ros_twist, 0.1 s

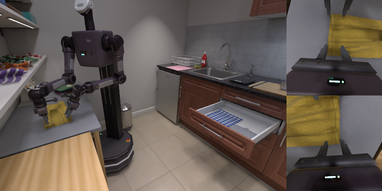R 507 -126 835, -5 -7 -100, 58 81 -9, 42. L 401 -52 833, 38 -37 -85, -58 -81 9, 43. Base. Camera 1049 788 1356, -87 -31 -39, -33 94 -2

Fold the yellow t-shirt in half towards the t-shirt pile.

right_twist: {linear: {x: 0.003, y: -0.004, z: -0.019}, angular: {x: -0.01, y: 0.04, z: 0.02}}
right_gripper: {position: 0.045}
left_twist: {linear: {x: 0.012, y: -0.001, z: -0.035}, angular: {x: 0.00, y: 0.00, z: 0.00}}
left_gripper: {position: 0.043}
cmd_vel: {linear: {x: 0.000, y: 0.000}, angular: {z: 0.00}}
